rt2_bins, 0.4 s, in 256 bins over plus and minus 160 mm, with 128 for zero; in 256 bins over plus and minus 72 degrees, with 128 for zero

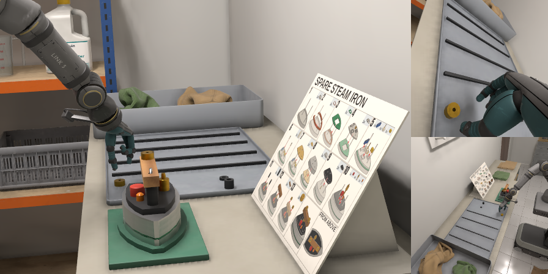R 460 292 62, 0 0 -100, 64 77 0, 25, tips 13 13 104, 13 65 105, 5 37 62. Base. Camera 453 -1154 467, 14 96 -24, 99 -15 -4

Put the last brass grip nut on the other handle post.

0 127 130 123 128 128 128 177 128 128 128 128 128 128 128 128 128 128 128 128
